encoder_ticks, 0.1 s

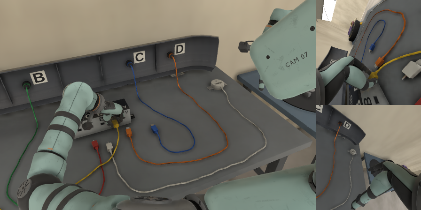R joints 128 65 -90 123 -132 118 -106, 450 -151 253, -1 0 -100, 84 -54 0, 81, tips 13 -10 103, 18 89 104, 3 90 105. L joints 50 52 -22 81 109 -85 -39, 604 270 45, 30 5 -95, -20 98 -2, 7, tips 17 -26 104, 13 -54 106, 5 -38 53. Torso joints 211. Camera -78 255 619, 78 -16 -60, -21 -98 -2
3510,2791,1026,3449,549,3388,840,81,13,-10,103,18,89,104,3,90,105,2621,2636,1802,2968,3284,1082,1602,7,17,-26,104,13,-54,106,5,-38,53,211

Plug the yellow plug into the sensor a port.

3511,2792,1026,3451,550,3390,841,81,13,-10,103,18,89,104,3,90,105,2599,2648,1803,3009,3277,1090,1614,9,17,-24,104,13,-55,106,5,-38,53,211
